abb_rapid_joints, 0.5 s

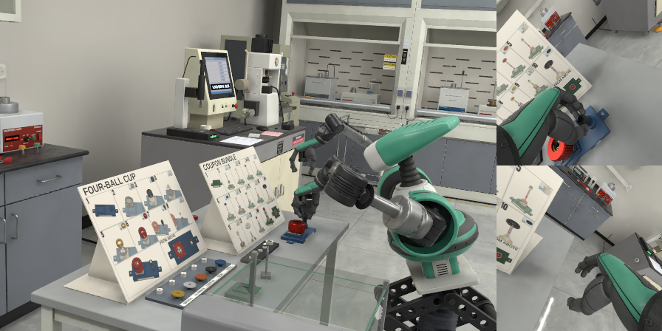R joints -17 107 73 122 87 -97 65, 483 -288 172, 0 1 -100, 94 -35 0, 50, tips 15 14 125, 24 80 126, 6 80 126, -10 40 66, -21 39 60. L joints 136 28 -94 121 79 -72 73, 454 -57 63, 1 0 -100, -90 43 -1, 16, tips 15 -29 124, 23 -61 125, 5 -61 125, -10 -43 56, -22 -42 51. Torso joints 103. Base. Camera 433 1820 612, 12 -97 -20, -99 -14 7
T_ROB_R: MoveAbsJ [-16.6,107.2,72.7,121.8,87.1,-96.5,64.7], vmax, fine, tool0;
T_ROB_R: g_MoveTo 50.2;
T_ROB_R: Set_thumb [14.7,14.4,124.7];
T_ROB_R: Set_index [24.1,79.8,126.0];
T_ROB_R: Set_middle [6.0,79.5,125.5];
T_ROB_R: Set_ring [-9.8,40.2,65.7];
T_ROB_R: Set_little [-21.3,38.8,59.6];
T_ROB_L: MoveAbsJ [136.0,27.5,-93.8,121.0,79.1,-72.4,73.1], vmax, fine, tool0;
T_ROB_L: g_MoveTo 16.4;
T_ROB_L: Set_thumb [15.0,-29.3,124.2];
T_ROB_L: Set_index [23.3,-60.9,125.4];
T_ROB_L: Set_middle [5.5,-60.6,125.2];
T_ROB_L: Set_ring [-10.3,-42.9,55.9];
T_ROB_L: Set_little [-22.0,-42.1,50.8];
Set_torso [103.1];
Set_base [0.0,0.0,0.0];

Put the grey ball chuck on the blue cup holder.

T_ROB_R: g_MoveTo 50.3;
T_ROB_R: Set_thumb [14.7,14.1,124.7];
T_ROB_R: Set_index [24.1,79.1,126.0];
T_ROB_R: Set_middle [6.0,79.6,125.5];
T_ROB_R: Set_ring [-9.9,40.3,65.5];
T_ROB_R: Set_little [-21.0,38.9,59.6];
T_ROB_L: MoveAbsJ [135.0,27.4,-94.7,121.7,77.3,-71.8,74.2], vmax, fine, tool0;
T_ROB_L: g_MoveTo 1.3;
T_ROB_L: Set_thumb [15.4,-43.3,120.3];
T_ROB_L: Set_index [22.1,-53.8,123.3];
T_ROB_L: Set_middle [5.4,-53.0,122.1];
T_ROB_L: Set_ring [-10.6,-42.5,55.6];
T_ROB_L: Set_little [-21.6,-41.9,51.2];
